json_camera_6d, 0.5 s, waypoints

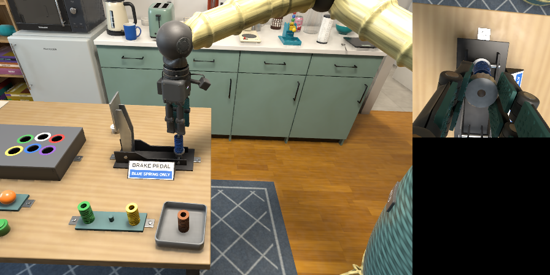R -79 -39 734, -3 80 60, -22 58 -78, 31. Camera 1402, 3 -80 -60
{"arm": {"position": [-0.079, -0.039, 0.734], "rotation": [0.975, 0.160, -0.156, -0.221, 0.582, -0.782], "gripper": 0.031}}

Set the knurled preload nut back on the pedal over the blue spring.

{"arm": {"position": [-0.082, -0.033, 0.739], "rotation": [0.972, 0.168, -0.164, -0.232, 0.582, -0.780], "gripper": 0.000}}
